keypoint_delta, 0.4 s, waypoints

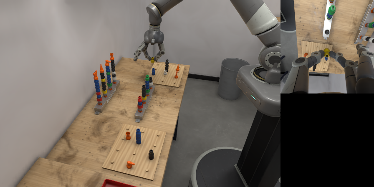R 59 633 1211, -5 100 1, -98 -5 17, 12, tips 0 -20 176, 30 98 175, 0 15 178, -30 108 170. Base. Camera 840, -1 60 80, 100 2 0

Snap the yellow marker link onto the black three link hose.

R461492359489499501513501500t500506498i500500500m500490496r500501499
